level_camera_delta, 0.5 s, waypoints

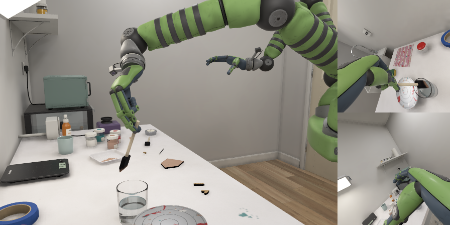R 241 21 1369, -80 30 -52, -60 -36 71, 118, tips 15 -28 141, 23 110 144, 6 110 144. L -80 153 674, 32 93 -16, 40 3 92, 0, tips 17 -38 145, 14 -57 144, 7 -33 71. Camera 400, 0 17 98, 100 1 0

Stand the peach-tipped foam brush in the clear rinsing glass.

R500500500500500500500 L505501467497505486500t500491499i502511496m500500498
